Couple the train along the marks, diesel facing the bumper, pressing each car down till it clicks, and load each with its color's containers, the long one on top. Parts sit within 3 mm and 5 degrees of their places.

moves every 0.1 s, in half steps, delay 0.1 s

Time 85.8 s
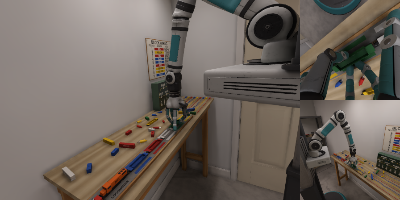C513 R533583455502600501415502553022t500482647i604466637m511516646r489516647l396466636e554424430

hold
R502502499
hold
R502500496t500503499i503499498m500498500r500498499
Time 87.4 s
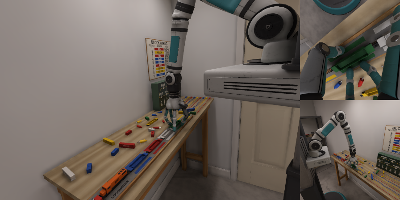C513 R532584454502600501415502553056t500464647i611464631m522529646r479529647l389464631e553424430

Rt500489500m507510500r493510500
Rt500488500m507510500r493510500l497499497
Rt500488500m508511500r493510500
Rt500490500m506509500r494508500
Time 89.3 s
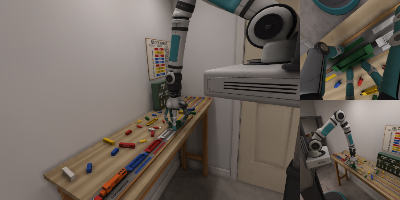C513 R532583454501600500415501553051t500467647i612464630m520527647r480527647l388464630e554423430

Rt500503499i497501503m498498499r502497499l501500501
Rt500502500i501499500m499498500r501498500l499500499
Rr502497501
Rt500503501m498497501r502497501
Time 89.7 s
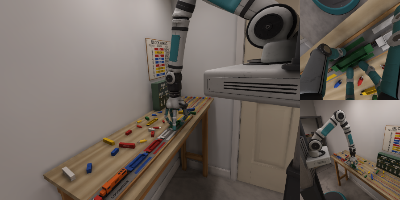C513 R532583454501600500415501553040t500473646i611464630m517523646r484523646l389464631e554423430

R502498499t500502499m499499499r501499499
Rt500503499i498501502m498498499r502498499l501500500
Rt500501500i501500499m499499500r501499500l498499498
R502500499498498501500t500502500i499500500m499498500r502498500l499499499
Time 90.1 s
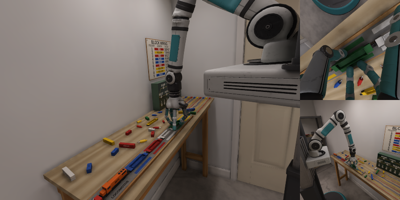C513 R532583454501600500415501553033t500477646i611464631m515520646r486520646l390465632e554423429

Ri499500501l499500499
Rt500499500i503499497m500499500r500499500l498499497
Ri504499496r499500500
hold
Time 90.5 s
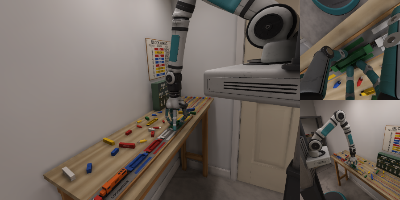C513 R532583453501600500415501553030t500477646i610464632m514519646r487518646l390464631e554424430

R502500499i503499497
R502502499t500501500i503499497m499499500r501499500
Rt500504500i503499497m497497500r503497500l499500500
hold
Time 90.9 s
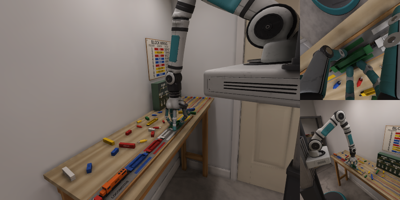C513 R532583453501600500415501553029t500477646i610464631m513518646r487518646l387463628e553424430

R504500499t500504500m497496500r503496500
Rt500504500m497496500r503496500
Rt500504500m497496500r503496500
Rt500502500m500500499r499500500
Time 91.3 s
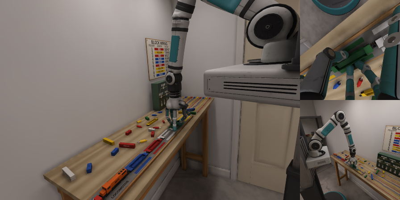C513 R532584453501600500415501553022t500481647i610464631m511515647r489515647l387463629e554424430

Rt500502498i501500499m498497498r501498498l502501502
Rt500502498i499500500m499497498r501497498l504501504
Ri499500501l505502504
Ri499500500
hold
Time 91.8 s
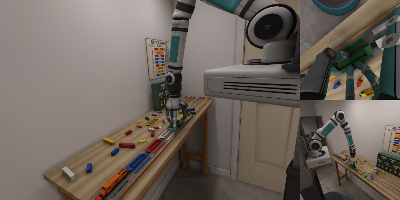C513 R532584453501600500415501553021t500482646i608465634m511515647r489515647l392465633e554424430

Ri500500499l504501503
Ri497501503
hold
hold
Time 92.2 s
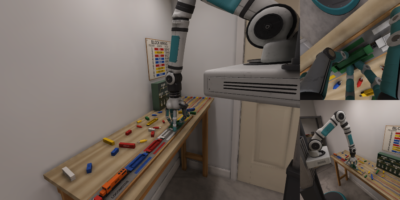C513 R532584453501600500415501553021t500482646i607465634m511515647r489515647l395466635e554424430

Ri500500499
hold
R502496499
R502494499
